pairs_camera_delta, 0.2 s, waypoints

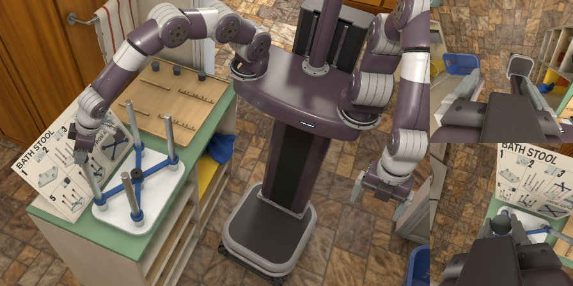R -397 33 1141, -39 61 68, -10 -77 63, 40. L 395 153 948, 1 68 74, -86 -37 36, 94. Base. Camera 2051, 1 -63 -78

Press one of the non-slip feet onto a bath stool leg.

R: position x=+0 y=+10 z=+13 rotation rx=+0.2 ry=+0.2 rz=-0.1 grip=-10 | L: position x=+0 y=+0 z=+0 | base forward=+0 left=+0 turn_left=+0.0
